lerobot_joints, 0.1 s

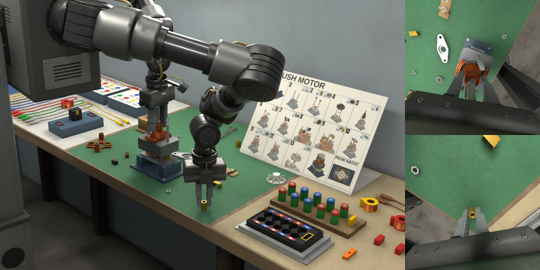R joints 74 47 -123 117 -52 -29 -87, 345 -319 907, 0 0 -100, 87 -49 0, 15. L joints 94 -12 -117 102 -62 -1 -51, 378 -47 1032, 0 0 -100, -96 -28 1, 39. Torso joints 928. Base. Camera -479 -1361 1678, 57 72 -40, 79 -61 1
{"right_j1.pos": 74.3, "right_j2.pos": 47.1, "right_j3.pos": -123.4, "right_j4.pos": 117.2, "right_j5.pos": -52.2, "right_j6.pos": -29.0, "right_j7.pos": -87.5, "right_grip.pos": 13, "left_j1.pos": 94.5, "left_j2.pos": -12.2, "left_j3.pos": -116.8, "left_j4.pos": 102.0, "left_j5.pos": -61.8, "left_j6.pos": -1.1, "left_j7.pos": -51.0, "left_grip.pos": 36, "t1.pos": 928.0, "forward.pos": 0.0, "left.pos": 0.0, "turn_left.pos": 0.0}

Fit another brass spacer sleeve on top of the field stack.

{"right_j1.pos": 77.0, "right_j2.pos": 47.5, "right_j3.pos": -123.0, "right_j4.pos": 120.5, "right_j5.pos": -55.2, "right_j6.pos": -28.3, "right_j7.pos": -84.2, "right_grip.pos": 11, "left_j1.pos": 96.9, "left_j2.pos": -11.6, "left_j3.pos": -114.6, "left_j4.pos": 103.9, "left_j5.pos": -62.9, "left_j6.pos": 0.7, "left_j7.pos": -49.7, "left_grip.pos": 36, "t1.pos": 928.2, "forward.pos": 0.1, "left.pos": 0.0, "turn_left.pos": 0.0}
